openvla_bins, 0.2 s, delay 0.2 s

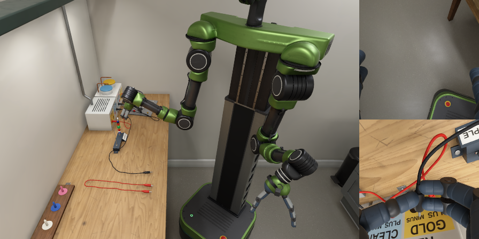R -346 -17 1517, -37 72 59, -26 53 -81, 1, tips 0 -9 125, 12 9 129, -12 9 130. L 354 365 901, -13 99 6, -89 -14 44, 126, tips 0 75 145, 12 -74 147, -12 -74 147. Base. Camera 961, 3 -82 -58

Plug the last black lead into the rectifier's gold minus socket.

120 129 139 115 124 103 0 128 128 128 128 128 128 128 128 128 128 128 128 128 128 128 255 128 128 128 128 128 128 128 128 128 128 128 128
